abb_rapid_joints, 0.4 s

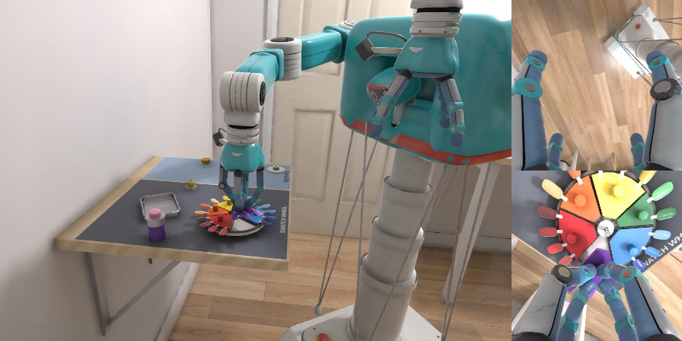R joints 88 0 -77 37 -93 82 87, 526 48 79, -1 0 -100, -83 56 1, 6, tips 0 -9 123, 9 0 123, 0 10 123, -11 0 123. L joints 79 71 -51 132 -72 99 -10, 323 238 264, -1 0 -100, 0 -100 0, 126, tips 0 73 123, 73 0 123, 0 -73 123, -73 0 123. Torso joints 444. Base. Camera 750 584 383, -39 -84 -38, -91 41 3
T_ROB_R: MoveAbsJ [88.1,0.1,-77.0,37.5,-92.7,82.5,87.4], vmax, fine, tool0;
T_ROB_R: g_MoveTo 6.4;
T_ROB_R: Set_thumb [0.0,-9.5,122.7];
T_ROB_R: Set_index [9.0,0.0,122.9];
T_ROB_R: Set_middle [0.0,10.3,123.0];
T_ROB_R: Set_ring [-10.9,0.0,122.9];
T_ROB_L: MoveAbsJ [78.9,71.3,-50.8,131.8,-71.7,99.2,-9.9], vmax, fine, tool0;
T_ROB_L: g_MoveTo 126.1;
T_ROB_L: Set_thumb [0.0,72.7,123.1];
T_ROB_L: Set_index [72.8,0.0,123.1];
T_ROB_L: Set_middle [0.0,-72.8,123.1];
T_ROB_L: Set_ring [-72.8,0.0,123.1];
Set_torso [443.7];
Set_base [0.0,0.0,0.0];

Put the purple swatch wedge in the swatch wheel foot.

T_ROB_R: MoveAbsJ [86.9,0.4,-77.3,38.4,-93.2,81.0,87.7], vmax, fine, tool0;
T_ROB_R: g_MoveTo 0.0;
T_ROB_R: Set_thumb [0.0,1.7,116.3];
T_ROB_R: Set_index [-7.0,0.0,112.9];
T_ROB_R: Set_middle [0.0,-6.4,112.5];
T_ROB_R: Set_ring [5.3,0.0,113.4];
Set_base [-0.1,0.0,0.0];
